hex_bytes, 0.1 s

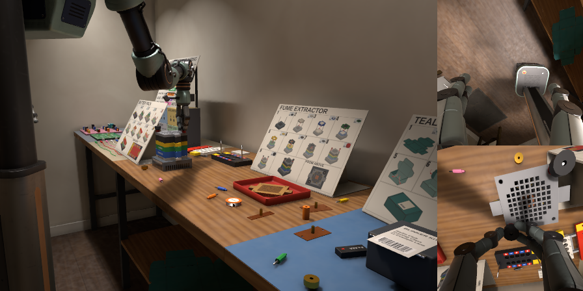R -144 173 1398, 0 100 0, -38 0 92, 16, tips 0 -17 145, 12 15 146, -12 17 146. L -759 129 1278, 0 100 0, 99 0 -14, 126, tips 0 75 145, 12 -74 147, -12 -74 147. Base. Camera 350, 0 18 98, 100 0 0

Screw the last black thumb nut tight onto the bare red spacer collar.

808801800801813AB8FDB800800800800800800800800800800800800800800800000800800800800800800800800800800800800
